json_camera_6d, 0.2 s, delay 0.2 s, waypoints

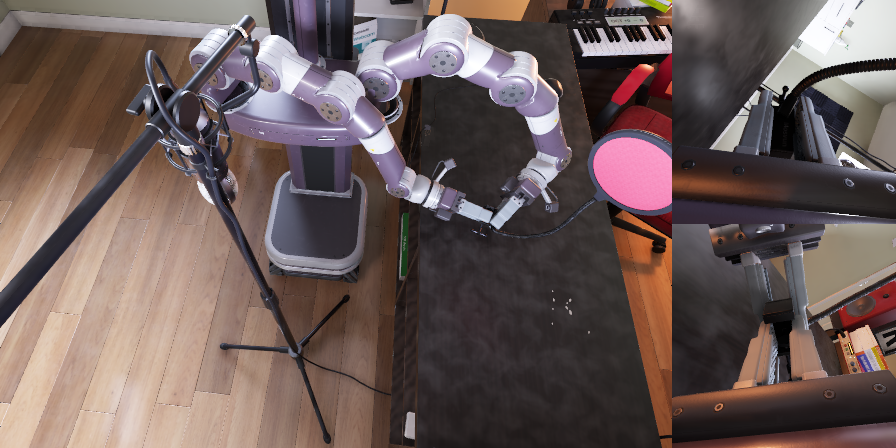R 370 -20 1025, 92 39 -2, -1 -4 -100, 17. L 396 -4 1024, -67 74 -2, -2 -4 -100, 24. Camera 1730, -1 -46 -89
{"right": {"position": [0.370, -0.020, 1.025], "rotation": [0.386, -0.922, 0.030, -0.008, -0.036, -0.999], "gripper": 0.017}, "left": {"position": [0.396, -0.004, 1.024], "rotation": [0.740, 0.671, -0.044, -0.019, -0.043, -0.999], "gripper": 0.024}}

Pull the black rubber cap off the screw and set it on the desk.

{"right": {"position": [0.370, -0.019, 1.025], "rotation": [0.389, -0.921, 0.032, -0.010, -0.039, -0.999], "gripper": 0.000}, "left": {"position": [0.397, -0.006, 1.023], "rotation": [0.731, 0.680, -0.051, -0.020, -0.054, -0.998], "gripper": 0.000}}
